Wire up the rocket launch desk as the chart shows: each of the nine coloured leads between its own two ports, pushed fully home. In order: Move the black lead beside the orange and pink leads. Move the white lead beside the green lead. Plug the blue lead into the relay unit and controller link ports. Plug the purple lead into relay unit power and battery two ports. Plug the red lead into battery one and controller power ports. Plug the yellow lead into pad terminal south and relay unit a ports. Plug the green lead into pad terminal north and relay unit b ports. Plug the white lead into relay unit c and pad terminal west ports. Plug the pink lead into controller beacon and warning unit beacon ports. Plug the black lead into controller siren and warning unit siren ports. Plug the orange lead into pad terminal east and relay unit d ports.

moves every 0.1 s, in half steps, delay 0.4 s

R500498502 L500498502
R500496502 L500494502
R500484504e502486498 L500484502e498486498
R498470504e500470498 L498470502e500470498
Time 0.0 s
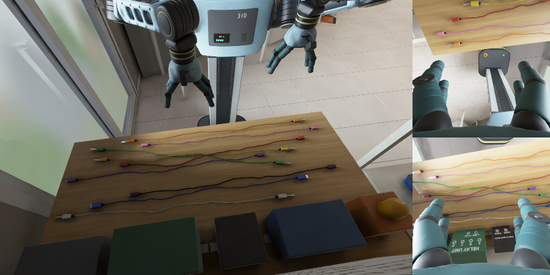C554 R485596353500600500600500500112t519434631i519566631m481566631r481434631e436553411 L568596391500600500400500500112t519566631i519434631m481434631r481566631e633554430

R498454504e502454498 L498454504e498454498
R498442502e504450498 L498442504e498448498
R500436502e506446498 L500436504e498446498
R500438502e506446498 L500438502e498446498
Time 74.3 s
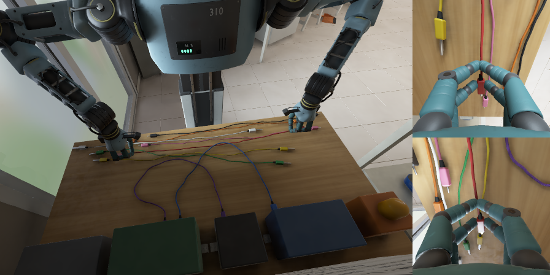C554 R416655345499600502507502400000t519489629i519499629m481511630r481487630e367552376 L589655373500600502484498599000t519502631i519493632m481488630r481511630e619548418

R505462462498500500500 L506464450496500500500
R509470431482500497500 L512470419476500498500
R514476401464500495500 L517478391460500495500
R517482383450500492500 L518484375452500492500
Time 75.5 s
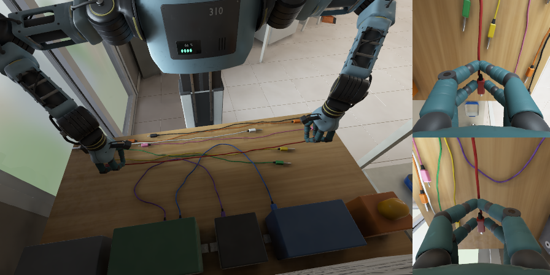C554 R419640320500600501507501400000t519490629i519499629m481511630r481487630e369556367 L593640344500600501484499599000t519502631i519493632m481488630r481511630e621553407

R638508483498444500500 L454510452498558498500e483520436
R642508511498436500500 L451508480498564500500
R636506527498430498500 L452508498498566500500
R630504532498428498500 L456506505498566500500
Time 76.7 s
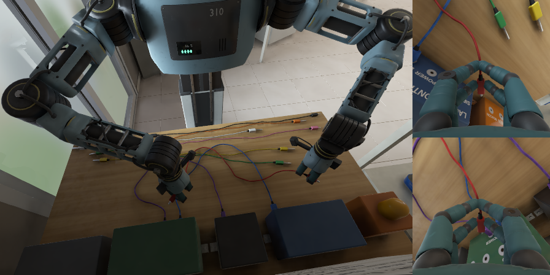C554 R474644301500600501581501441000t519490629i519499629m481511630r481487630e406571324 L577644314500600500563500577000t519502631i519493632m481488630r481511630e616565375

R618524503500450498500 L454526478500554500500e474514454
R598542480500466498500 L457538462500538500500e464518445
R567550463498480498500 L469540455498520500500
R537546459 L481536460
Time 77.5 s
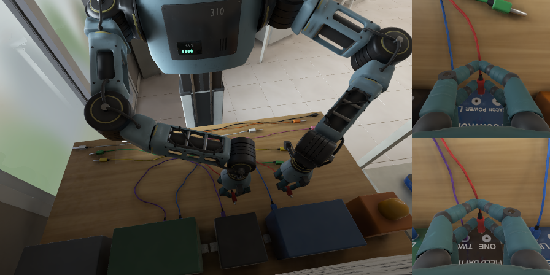C554 R519652303499600501599501513000t519490629i519499629m481511630r481487630e447577320 L562653308500600501599500514000t519502631i519493632m481488630r481511630e608570362

hold
hold
hold
hold
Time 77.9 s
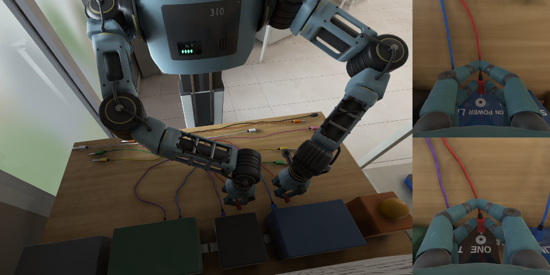C554 R521656299499600500599501514000t519490629i519499629m481511630r481487630e451579321 L561656304500600500599500513000t519502631i519493632m481488630r481511630e606572359

R496500502
hold
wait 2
R500498494500508500500 L501500492500504500500
R505498488500512500500 L501500484500508500500
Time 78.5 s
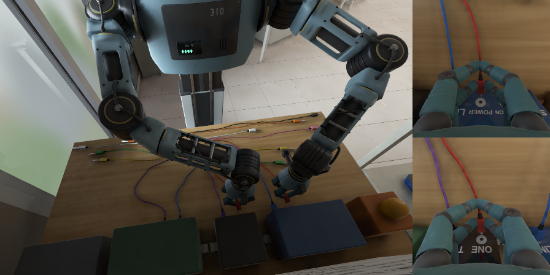C554 R521656299500600500599500514000t519490629i519499629m481511630r481487630e451579321 L561656304500600500599500513000t519502631i519493632m481488630r481511630e606572359

R505498484500512500500 L502498480500508500500
R503498484 L501498482
R499498484 L499498484
R499498486 L499498486
R501498484 L499496482
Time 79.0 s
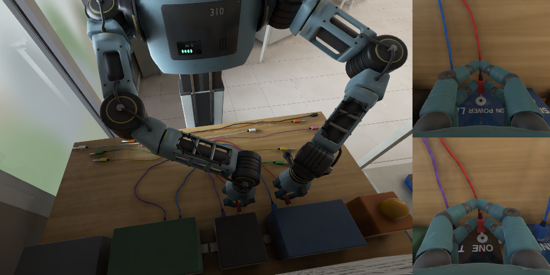C554 R521656298500600500600500510000t519490629i519499629m481511630r481487630e452579321 L561656303500600500599500511000t519502631i519493632m481488630r481511630e605572359

R502498478 L502496478
R500498474 L502496472
R500500470498500498500 L502498470
R500502474 L502500472
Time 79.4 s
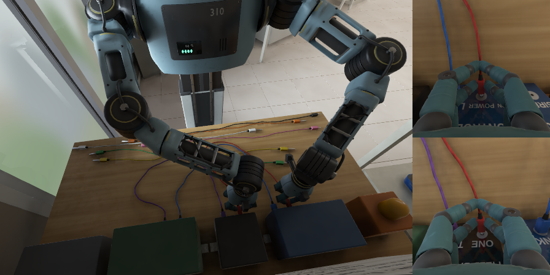C554 R522656294500600501600500507000t519490629i519499629m481511630r481487630e454579322 L562656299500600500600500510000t519502631i519493632m481488630r481511630e604572357

L502502480t499473482
R499502492 L501500492
R496500502 L498500502
R496500504e491492491 L498500504
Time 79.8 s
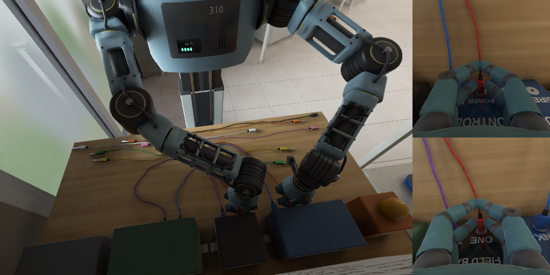C554 R522656292500600501600500507000t519490629i519499629m481511630r481487630e456579323 L562656297500600501600500509000t519502630i519493632m481488630r481511630e602573355

hold
hold
hold
hold
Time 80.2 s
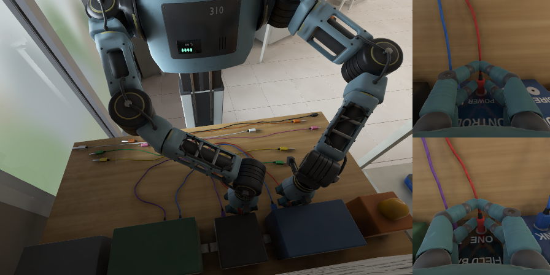C554 R522656292500600500600500507000t519490629i519499629m481511630r481487630e456579323 L562656297500600500600500509000t519502631i519493632m481488630r481511630e602573355

Rt500520489i500472477m500467478r500533479 Lt500477485i500536473m500533479r500467478
R498500500t500506496i500492492m500485491r500516491 L498498498t500495494i500517488m500516491r500484491
Rt500489501i500518501m500508499r500494499 Lt500516500i500490498m500494500r500507500
R498494502t500483502i500527502m500516501r500486501 L498496500t500525500i500480499m500485501r500516501
R495474512m500518501r500484501 L498482506i500480501m500484501r500517501
R492452531i500517502 L497466518t500514501
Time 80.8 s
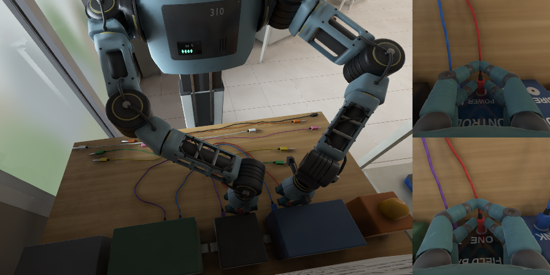C554 R522656292500600500600500507000t519490629i519499629m481511630r481487630e455578322 L562656297500600500600500509000t518502631i519493632m481488630r481511630e603573356

R477442568500502500500m500506501r500495501 L493454542t500505500m500495500r500506500
R456446599500504500500m500501500 L491452567500498500500t500501500r500501500e533474535
R422458600502516500500m500499500r500501500 L495464588500490500500e538476547
R391472584502528502500 L502478596502480500500
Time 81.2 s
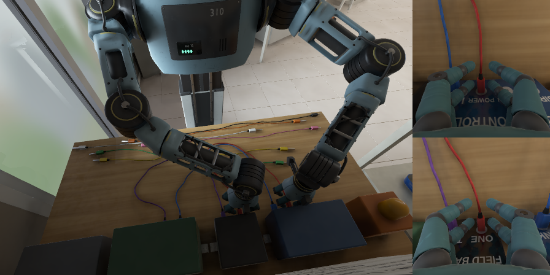C554 R522656292500600500600500507021t519479630i519515630m481519630r481480630e454577321 L562656297500600500600500509020t519519631i519483630m481480630r481519631e603572356

R371486564504540502500 L509492593502466500500
R363494553504548502500 L512498579502454500500
R362500549504556500500e369496530 L513502567502446500500
R360504549502560502500e368492542 L513502559502444500500
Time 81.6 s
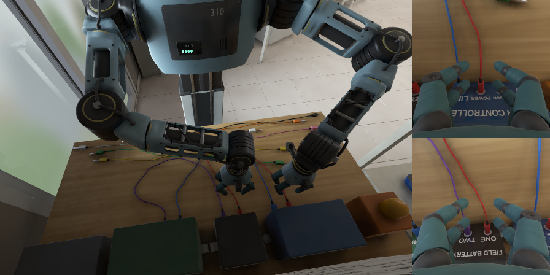C554 R515646307501600499600499504038t519473631i519527631m481528631r481472631e441574318 L561647307500600499599500511038t519527631i519473631m481472631r481528631e609568362

R362506547502564502500e371490554 L514502555502444500500
R362506545502566502500e374488568 L512502549502444500500
R362508545504570502500e377482583 L512502547502444500500
R362508543502570502500e382474597 L515504543502444500500
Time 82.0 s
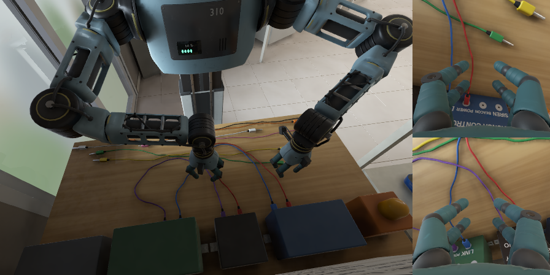C554 R495644316501600499598499480038t519473631i519527631m481528631r481473631e417573320 L563646320500600499595500532038t519527631i519473631m481472631r481528631e615566373

R360510541502570502500 L515504543500444500500
R361510535502568502500 L515504543500444500500
R358510525502566502500 L516506545500444500500
R356508519502562500500 L520508546502444500500
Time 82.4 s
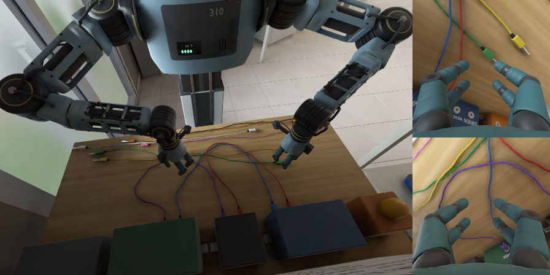C554 R467645325501600499579499439038t519473631i519527631m481528631r481473631e393571332 L566647331500600500575500567038t519527631i519473631m481472631r481528631e618565381

R352510524500558502500 L522510548502446500500
R355512539500552502500 L524512552500446500500
R365520556500544502500e482440623 L524516556500452498500
R383528563500536502500 L524520554500460500500
